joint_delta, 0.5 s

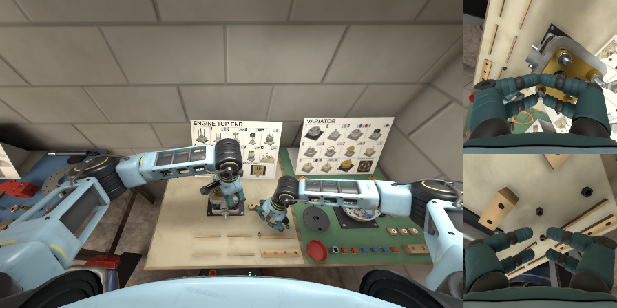R joints 60 50 -104 114 -115 63 22, 309 -150 865, -13 12 -98, -68 -74 0, 16, tips 19 -16 109, 19 16 109, -19 16 109, -19 -16 109. L joints 62 21 -82 110 -115 97 116, 359 7 1004, 0 0 -100, 86 51 0, 0, tips 19 7 109, 19 -7 108, -19 -11 109, -19 12 109. Torso joints 833. Base. Head 0 52. Camera 129 -1 1527, 62 0 -79, 0 -100 0

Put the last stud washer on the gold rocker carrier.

R500500500500500500500501t500499501i500501501m500501501r500499502 L494499493494492491497500t500500499i500502499m500503498r500497499 B500500500
